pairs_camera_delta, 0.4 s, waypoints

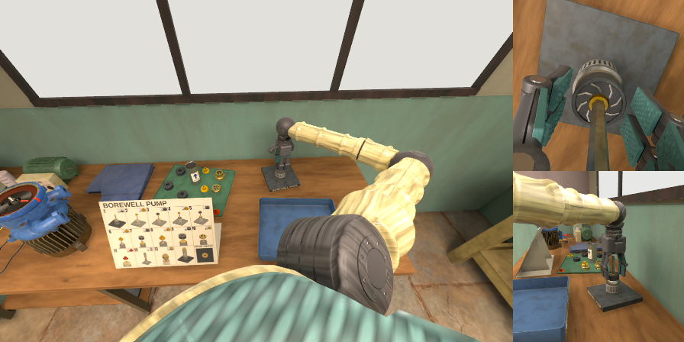R 132 -37 1063, 1 70 72, -22 -70 68, 61. Base. Head -55 45. Camera 848, -1 -70 -72

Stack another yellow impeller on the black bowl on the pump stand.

position x=-4 y=-71 z=-69 | base forward=+0 left=+0 turn_left=+0.0 | head pan=+0.1 tilt=+0.0
